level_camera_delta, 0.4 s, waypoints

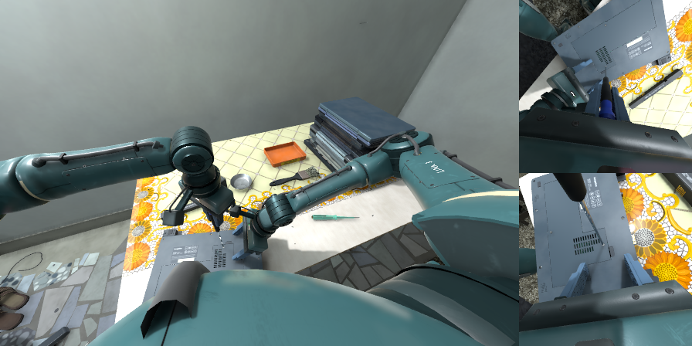R -69 534 227, -57 82 -5, -10 -1 99, 66. L -109 383 227, 0 100 0, -83 0 56, 17. Base. Head -20 45. Camera 573, 0 71 71, 100 0 0

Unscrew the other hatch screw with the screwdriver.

R500502500501500500501 L500504500500526500483 B500500500
